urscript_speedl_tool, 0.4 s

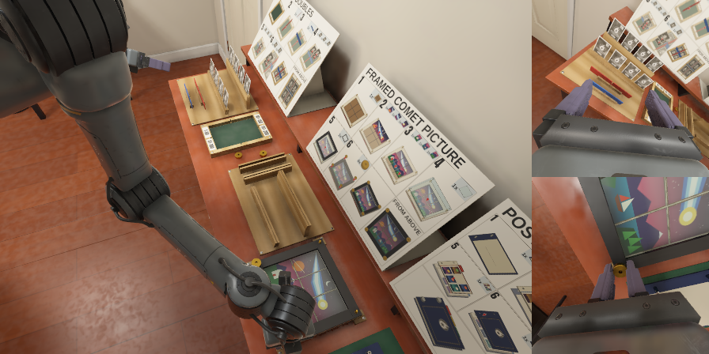R 38 771 159, -1 100 0, 98 1 22, 24. L -374 635 1012, 76 53 38, 60 -34 -72, 94. Base. Camera 807, 0 78 62, 100 1 0

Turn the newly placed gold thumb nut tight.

speedl(in_tool([0.000, 0.001, 0.000, -0.02, -0.01, 0.08]), a=5) # right
rq_move(149) # right
speedl(in_tool([0.000, 0.000, 0.000, 0.00, 0.00, 0.00]), a=5) # left
rq_move(0) # left
set_base([0.000, 0.000, 0.000])
